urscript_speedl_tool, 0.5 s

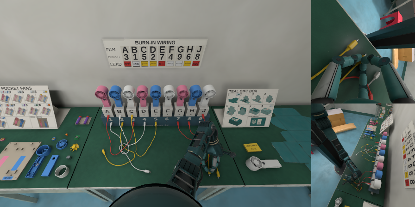R 292 739 217, -15 71 -69, -92 -36 -17, 2, tips 0 -12 150, 2 1 144, -12 7 151. Base. Head 0 46. Camera 757, 0 72 70, 100 0 0

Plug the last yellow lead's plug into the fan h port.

speedl(in_tool([0.039, 0.024, -0.046, 0.00, 0.00, 0.00]), a=5)
rq_move(239)
set_thumb([0.000, -0.014, 0.012])
set_index([0.013, 0.008, 0.014])
set_middle([-0.017, 0.008, 0.022])
set_base([0.000, 0.000, 0.000])
set_head([0.00, 0.00])
